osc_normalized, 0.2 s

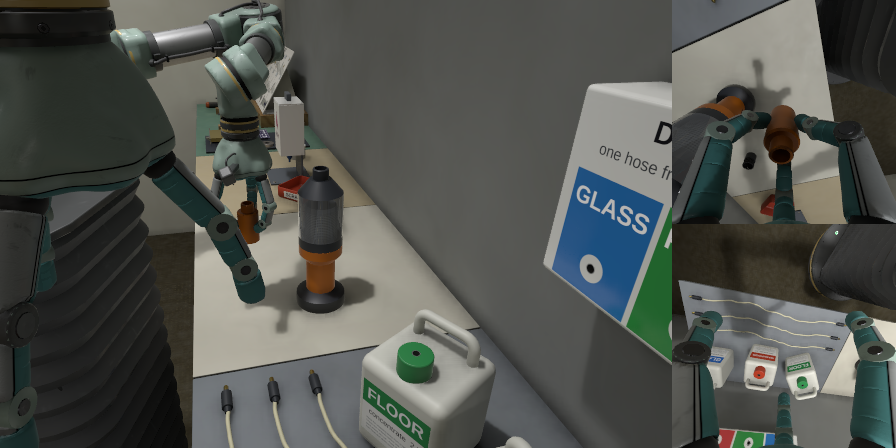R 405 -328 360, 0 0 -100, 0 100 0, 142, tips 0 -82 147, 71 41 147, -71 41 147. L 350 165 180, 0 0 -100, -86 -51 0, 29, tips 0 21 145, 21 -12 146, -19 -10 146. Base. Camera 546 -530 526, -5 90 -44, 100 7 2

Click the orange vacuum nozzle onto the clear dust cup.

[0.000, 0.000, 0.000, 0.000, 0.000, 0.000, -1.00, 0.000, 0.000, 0.000, 0.000, 0.000, 0.000, 0.000, 0.000, 0.000, 0.134, 0.038, 0.249, 0.000, 0.000, 0.070, 0.81, 0.000, 0.000, 0.000, 0.000, 0.000, 0.000, 0.000, 0.000, 0.000, 0.000, 0.000, 0.000]
